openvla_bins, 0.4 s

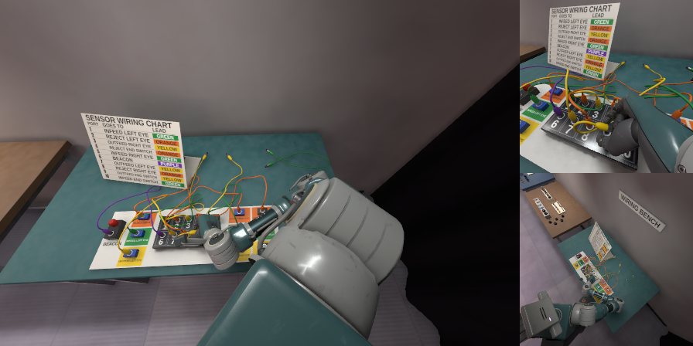R -232 215 626, -59 53 60, -8 -78 61, 11, tips 15 29 124, 15 67 126, 6 44 72, -10 40 65, -22 39 58. Base. Head -53 55. Camera 706, 0 -57 -82

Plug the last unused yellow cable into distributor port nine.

128 128 128 128 128 128 30 128 128 128 128 128 128 128 128 130 128 128 128 128 128 128 128 128 128 128 128
